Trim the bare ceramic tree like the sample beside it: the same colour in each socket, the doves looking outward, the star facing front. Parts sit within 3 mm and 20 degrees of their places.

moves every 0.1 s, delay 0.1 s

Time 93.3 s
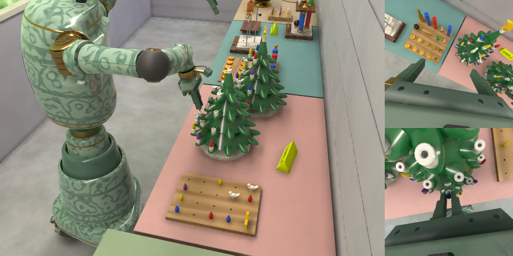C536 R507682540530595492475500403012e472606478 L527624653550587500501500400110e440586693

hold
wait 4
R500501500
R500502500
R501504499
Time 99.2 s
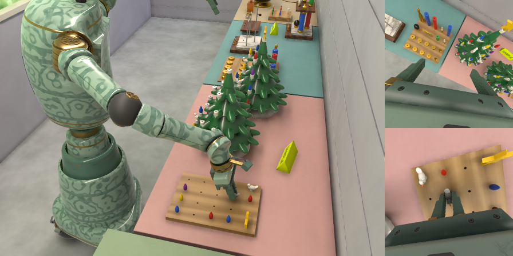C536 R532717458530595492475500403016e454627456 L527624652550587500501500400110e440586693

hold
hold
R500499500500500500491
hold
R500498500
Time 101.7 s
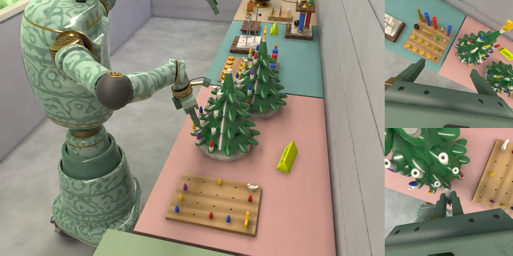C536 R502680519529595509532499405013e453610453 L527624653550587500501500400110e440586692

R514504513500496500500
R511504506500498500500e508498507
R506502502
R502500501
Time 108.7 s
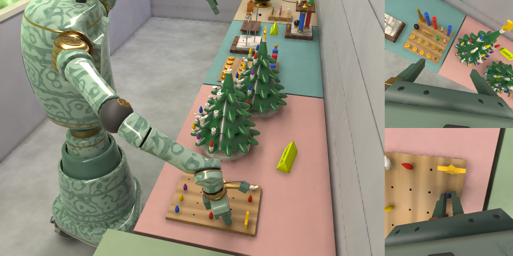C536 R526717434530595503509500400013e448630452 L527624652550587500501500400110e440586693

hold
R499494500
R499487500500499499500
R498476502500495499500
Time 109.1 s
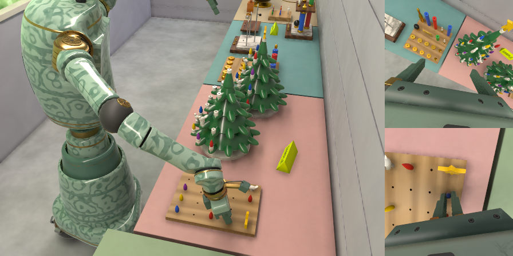C536 R526715434531595503509500400012e447628451 L527624652550587500501500400110e440586693

R497468506500491500500
R494469518500487500500e488482489
R491475530500485500500e487481490
R489479539500483500500e486487491
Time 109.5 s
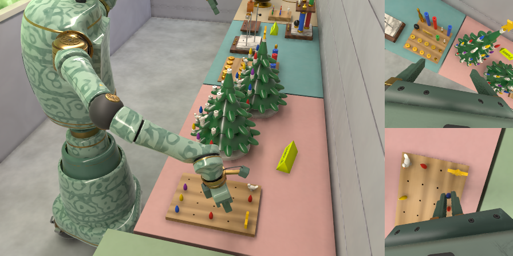C536 R524703439531595507525499403012e441620446 L527623652550587500501500400110e440586692

R488482544500483501500
R489483545500483501500
R489483545501482500500
R490483546501482500500
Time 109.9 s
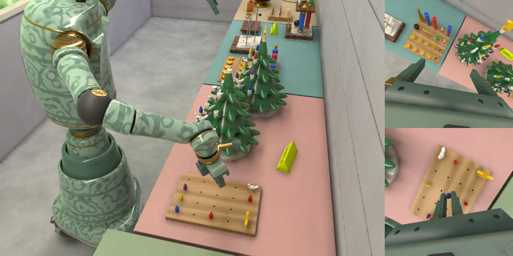C536 R520695458527595514548499412012e436618443 L527624652550587500501500400110e440586692

R491483546500483500500
R492482546500483500500
R492483546501482501500e509494504
R494483546501482501500e514492507
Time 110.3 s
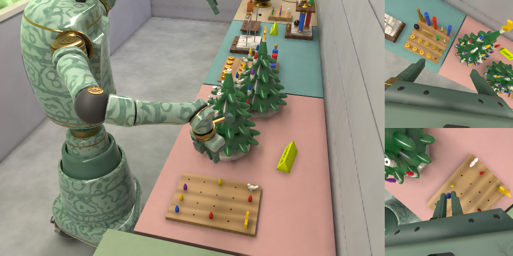C536 R516688478523595521569499428012e438615444 L527624652550587500501500400110e440586692

R495483546500483500500e515493508
R496484546500483500500e517493510
R497487544500483500500
R503493539500485500500
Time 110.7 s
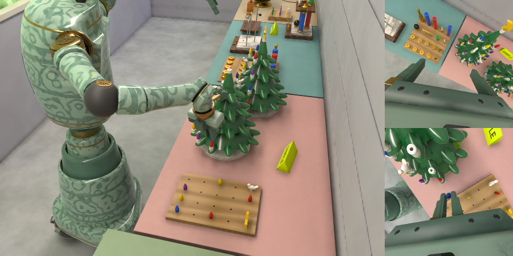C536 R515681498516595526586500449012e446612448 L527623652550587500501500400110e440586692

R507500532500488500500
R507504522500493500500
R505504513
R503502506
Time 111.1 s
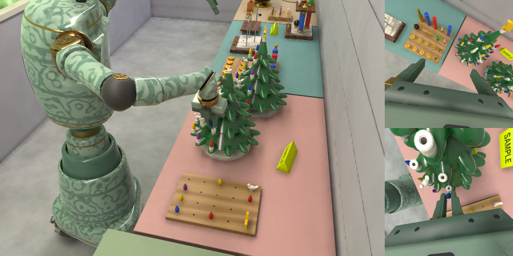C536 R517681511511595528593500462012e454613454 L527624653550587500501500400110e440586692

hold
hold
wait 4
R500500501
R500502501
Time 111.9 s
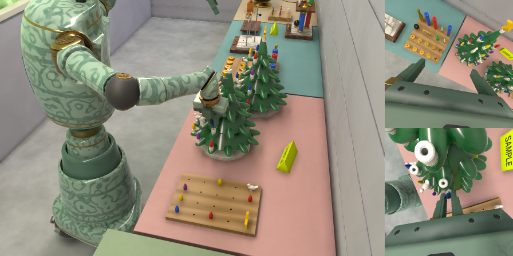C536 R518682512512595528593500462012e454613454 L527624652550587500501500400110e440586693

R500503502
R500504502
R500505501
R499505500
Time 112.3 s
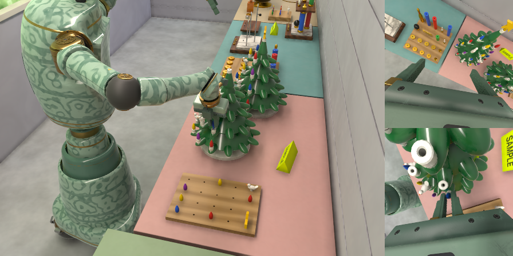C536 R518684512512595528593500462012e455614455 L527624652550587500501500400110e440586693

R499505500
R499505500
R499504499
hold
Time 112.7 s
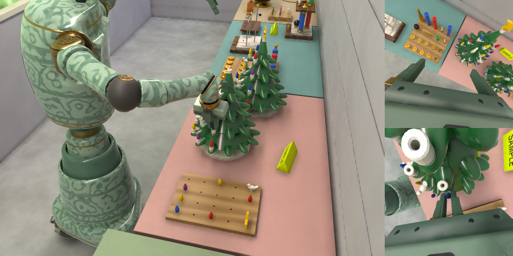C536 R518686512512595528593499462012e455615455 L527624653550587500501500400110e440586693

hold
R499500500500500500511
hold
hold
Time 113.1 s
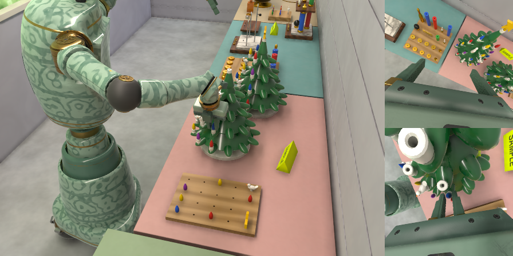C536 R518686512512595528593499462023e455615455 L527624652550587500501500400110e440586692

R500499500
hold
R498497497
R496493492
R492491487500505500500
R489491481500512500500
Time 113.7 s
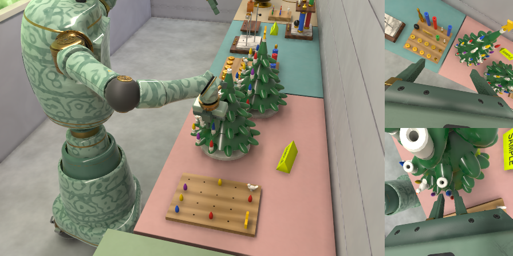C536 R517684510512595528592500461023e452614453 L527624652550587500501500400110e440586692

R487495477500516500500
R486503476500517500500
R485510476501518501500
R485514476501518501500
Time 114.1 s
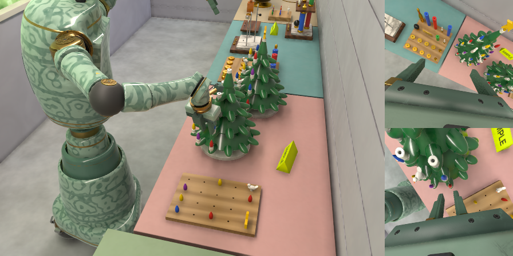C536 R511684500519595525580500440023e441614446 L527624652550587500501500400110e440586693

R486514476500518500500
R485515476500518500503
R485515476500518500500
R486515476500518500500
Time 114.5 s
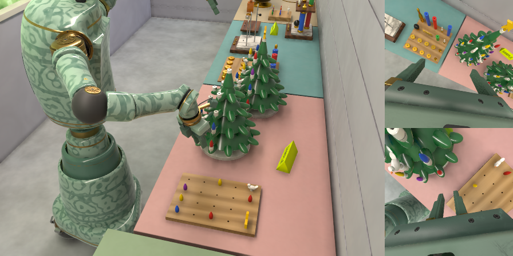C536 R505691489525595519561500420026e432617441 L527624652550587500501500400110e440586693

R486515476500518500500
R485515476500518500500
R485515476500518500500
R486515476500518500500
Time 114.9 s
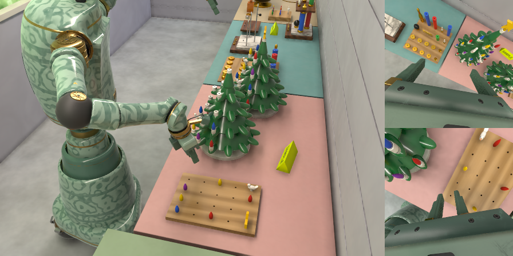C536 R498697479529595512536500407026e423618438 L527624652550587500501500400110e440586693

R487517477500517500500
R488519480500516500500
R491518486500512501500
R495515493
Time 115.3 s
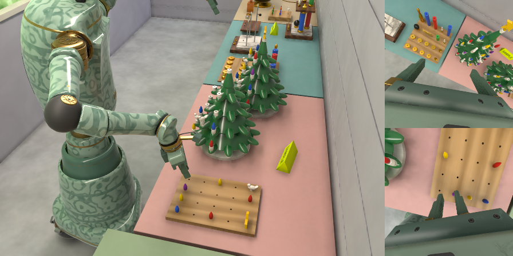C536 R493705469531595504512500401026e419619437 L527624652550587500501500400110e440586693

R498510497
R499505499
hold
hold
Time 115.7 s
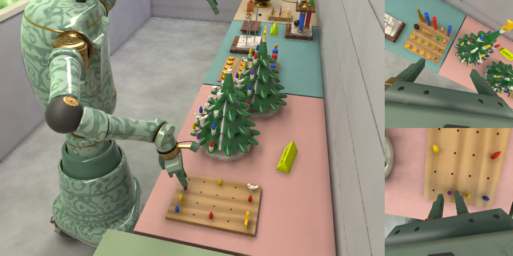C536 R492709468530595503510500401026e420619438 L527624652550587500501500400110e440586693

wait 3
R500503500
R500508500500500500497
R500513501
R500516501
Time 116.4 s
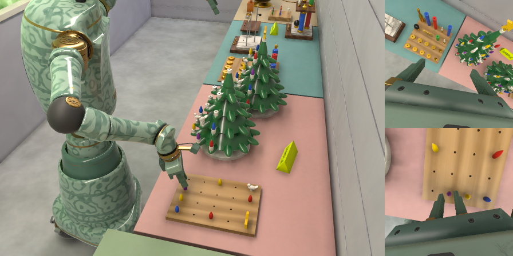C536 R492713468530595503510500401023e422620438 L527624652550587500501500400110e440586692

R500513500
R500509500e506498501
R500504500
hold
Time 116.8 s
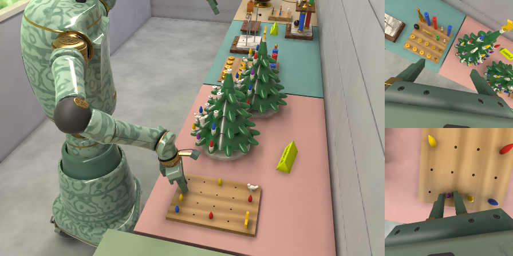C536 R492717468530595503510500401023e425621439 L527624652550587500501500400110e440586692

R499500500
R499500500500501499491
hold
R500500500500500500500
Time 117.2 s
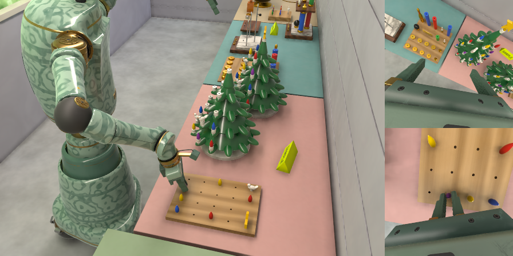C536 R492717468531595503509500400014e424621439 L527624652550587500501500400110e440586692

hold
hold
R500499500500500500492
hold
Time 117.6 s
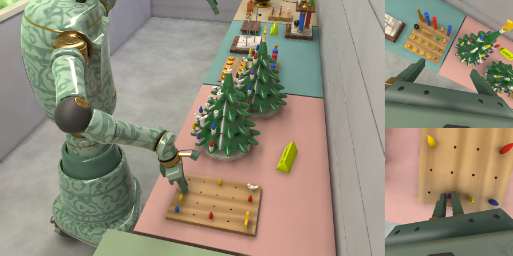C536 R492717468531595503510500400012e425621439 L527624652550587500501500400110e440586693

hold
R499494500
R499486501500499500500
R500475502500495500500
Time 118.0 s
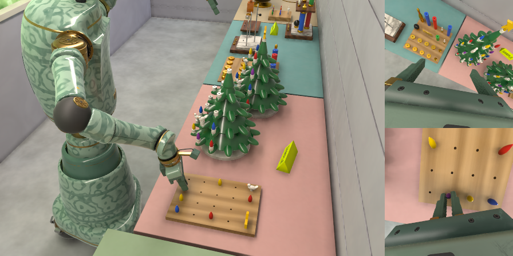C536 R492714468531595503510500401012e423620438 L527624652550587500501500400110e440586693

R502467505500490500500
R507464513500486500500
R511465522500484500500
R514467528499483500500
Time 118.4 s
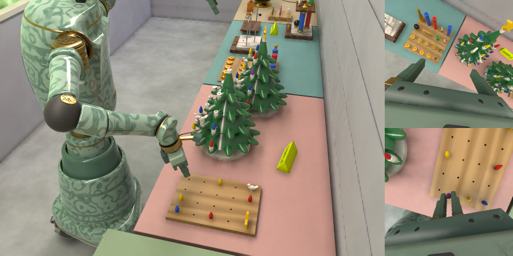C536 R495700474530595509529500404012e420618438 L527623652550587500501500400110e440586693

R515469530499482500500
R516470531500482500500
R516470531500482500500
R516470531500483500500
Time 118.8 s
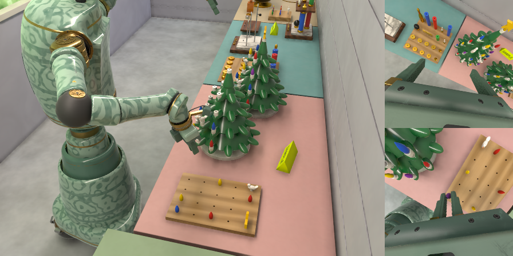C536 R503686487526595516554500416012e429615440 L527624652550587500501500400110e440586692

R516470530500483500500
R516470530500483500500e526486512
R517469531500482500500
R517470531500482500500
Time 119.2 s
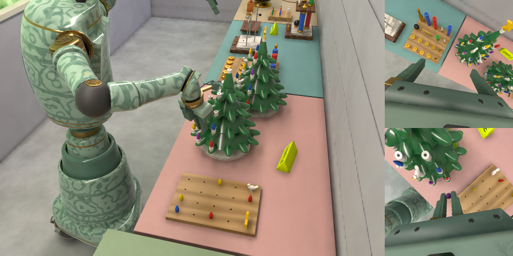C536 R510673501521595523574500433012e441610446 L527623652550587500501500400110e440586692

R517474532500483500500
R517484530500485500500
R516495528500486500500
R512501521501492500500
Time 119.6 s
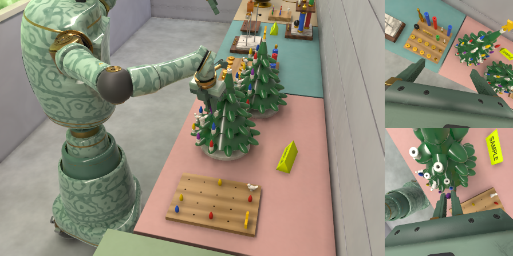C536 R518666514514595527588500453012e453607454 L527624653550587500501500400110e440586692

R508503512501498499500
R503502505
R500501502
R500500501500500500500
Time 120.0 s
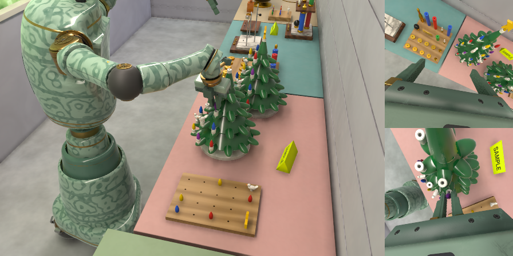C536 R520667518514595528589500455012e456607457 L527623652550587500501500400110e440586692

hold
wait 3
R500500500
R500501501
R501503502
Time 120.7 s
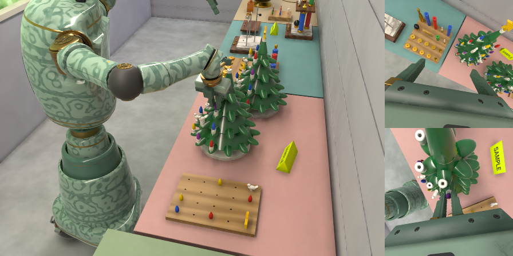C536 R520667518514595528589500455012e457608457 L527624652550587500501500400110e440586693

R501504502
R500504501
R499505500
R499505500
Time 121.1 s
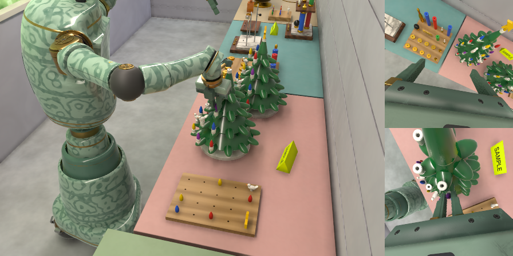C536 R521669519514595528589500455012e457608458 L527624652550587500501500400110e440586692

R500505500
R500504500
hold
hold
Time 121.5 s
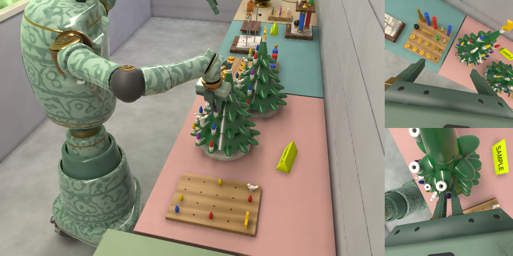C536 R521671519514595528589500455012e457609458 L527624653550587500501500400110e440586692

R499499499500500500511
hold
hold
R498497498
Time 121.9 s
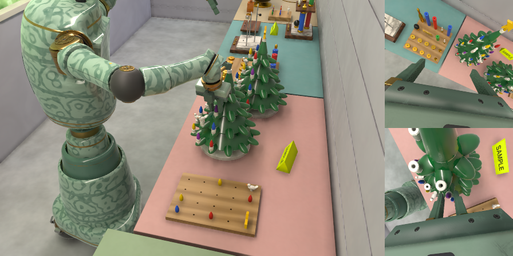C536 R521671519514595528589500455023e457609458 L527624652550587500501500400110e440586692

R496494494
R491492486500504500500
R486492478500510500500
R483499472500515500500
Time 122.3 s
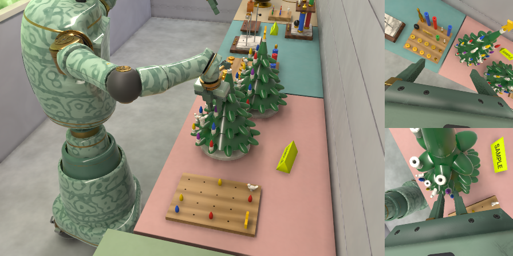C536 R518668514515595527587500451023e452608453 L527624653550587500501500400110e440586692

R483509470500517500500
R484517469500517500500
R484520469500517500500
R484521469500518500500
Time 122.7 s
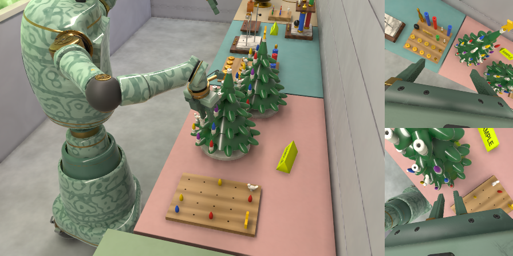C536 R511673501522595522572500430023e439612445 L527624652550587500501500400110e440586693

R484521470500518501500
R484521469500517501500
R484522469500517500503
R485521469500518500500
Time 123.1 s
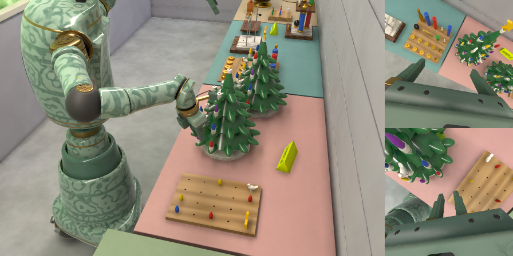C536 R504683487526595516550500414023e428615440 L527624652550587500501500400110e440586693

R485521469500518500500
R485521469500517500500
R485521469500517500500
R485521469500518500500
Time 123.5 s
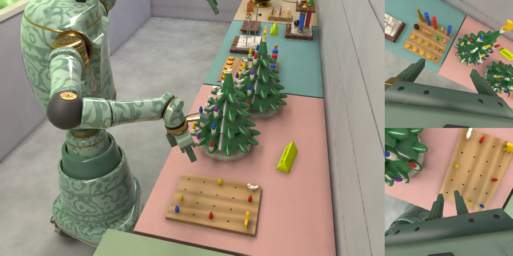C536 R497692473530595508526500403026e418617437 L527624652550587500501500400110e440586693

R485521469500518500500
R487523470500517500500
R488525473500516500500
R491522482500511500500
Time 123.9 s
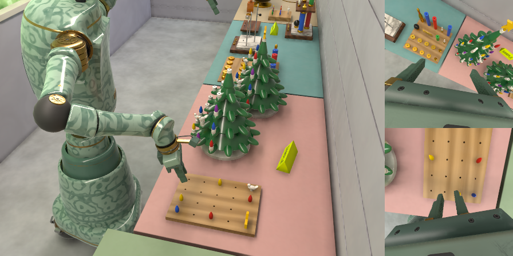C536 R491703460531595500499500400026e413618436 L527623652550587500501500400110e440586693

R495516491
R499509497
R499505499
hold
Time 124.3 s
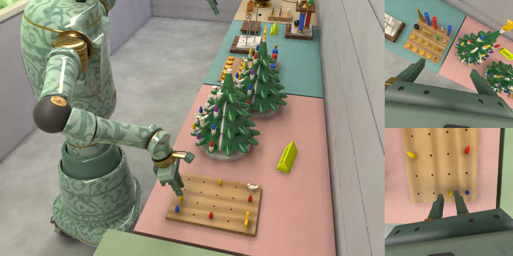C536 R489709456531595498492500400026e414618436 L527624652550587500501500400110e440586693

hold
hold
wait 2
R500503501
R500508501500500500497
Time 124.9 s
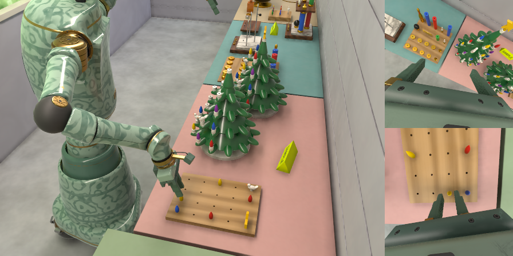C536 R489710456531595498493500400026e414619437 L527624652550587500501500400110e440586692

R500513500
R500515500500501500497
R500513500
R499509500
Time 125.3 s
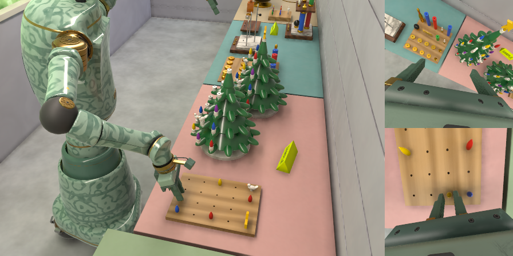C536 R489716456531595498492500400022e418620437 L527624652550587500501500400110e440586692

R499504500
hold
hold
R500500500500499500492
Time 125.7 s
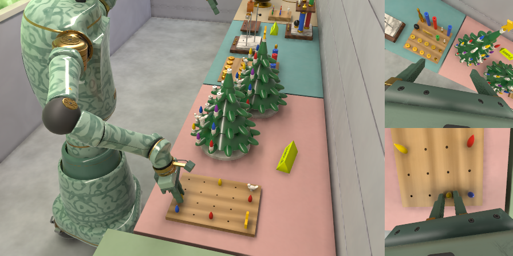C536 R489717456531595497492500400022e418620437 L527624652550587500501500400110e440586692

hold
R500500500500500500500
hold
R499500500500500500492
hold
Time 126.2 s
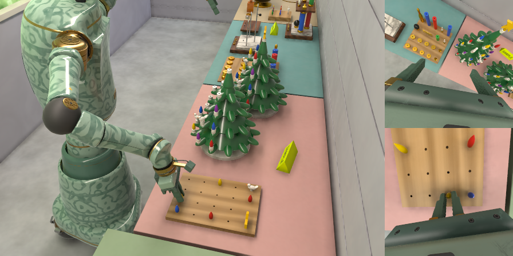C536 R489717456531595498493500400013e418620437 L527624652550587500501500400110e440586692

hold
hold
R500496500
R500490500
R499480502
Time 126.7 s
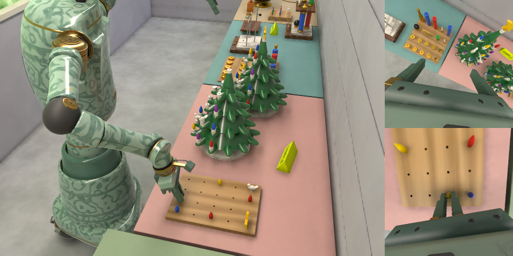C536 R489716456531595498493500400012e417620437 L527624652550587500501500400110e440586692

R499468505500499500500
R500464516500497500500
R501468530500497500500
R502472540500497500500
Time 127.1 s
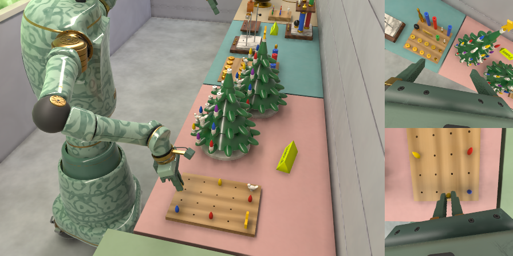C536 R489703461531595499495500400012e413618436 L527623652550587500501500400110e440586692

R503474545500496500500
R503475547500496500500
R504475547500497500500
R506475546500497500500
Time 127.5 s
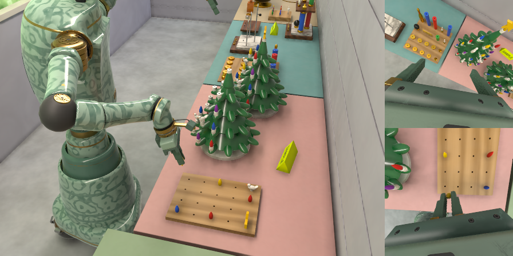C536 R491692481531595500500500400012e421618438 L527624652550587500501500400110e440586692

R507475546500496500500e536493511
R509475546500496500500
R510474544500497500500
R511474544501497500500
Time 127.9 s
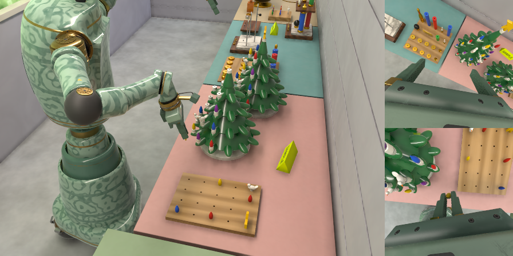C536 R495680502531595501505499400012e438614444 L527624652550587500501500400110e440586692

R513474544501496500500
R514474543500496500500
R515475542500497500500
R519481536500497500500
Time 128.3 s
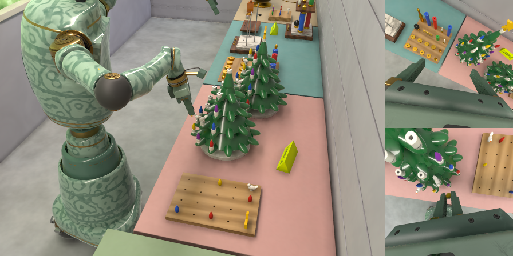C536 R501669521531595503510500401012e455608456 L527624652550587500501500400110e440586692

R524491526500497500500
R524499515501497500500
R518503506
R511503501500500499500
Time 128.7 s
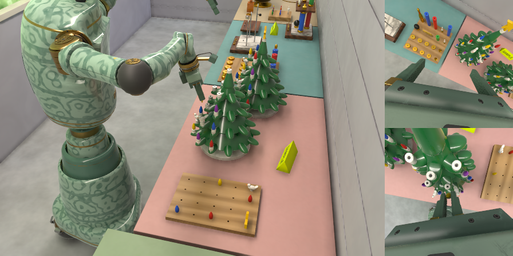C536 R511666531530595504514500401012e463607464 L527624653550587500501500400110e440586692

R505502500
hold
hold
R500499499
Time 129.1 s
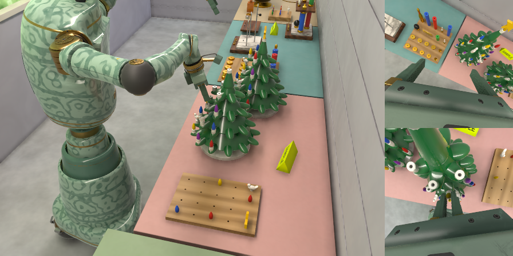C536 R513667531531595504514500401012e463608464 L527624652550587500501500400110e440586692

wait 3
R500500500
R500501501
R501502501e502497503
R501503501
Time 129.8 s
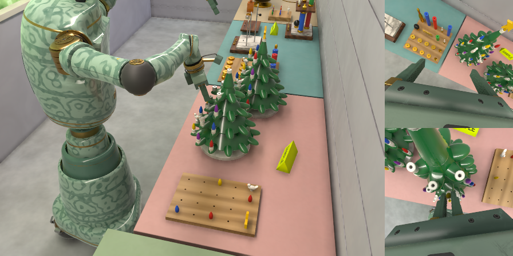C536 R513667531531595504514500401012e463607465 L527624652550587500501500400110e440586693

R501504500
R500505500
R499505500
R499505500
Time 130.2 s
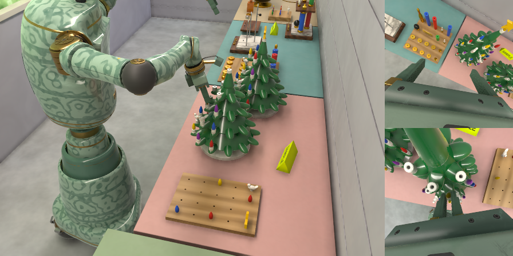C536 R514670531531595504514500401012e464608465 L527623652550587500501500400110e440586692

R499503500
hold
hold
R500500500500500500511
hold
